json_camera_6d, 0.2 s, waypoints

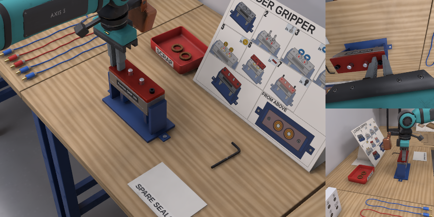R -114 -114 1292, 1 72 70, -70 -50 52, 15. Camera 956, 0 -72 -70
{"arm": {"position": [-0.114, -0.114, 1.292], "rotation": [-0.717, 0.489, -0.497, -0.697, -0.496, 0.517], "gripper": 0.015}}

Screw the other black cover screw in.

{"arm": {"position": [-0.107, -0.115, 1.292], "rotation": [-0.717, 0.487, -0.499, -0.697, -0.499, 0.515], "gripper": 0.015}}
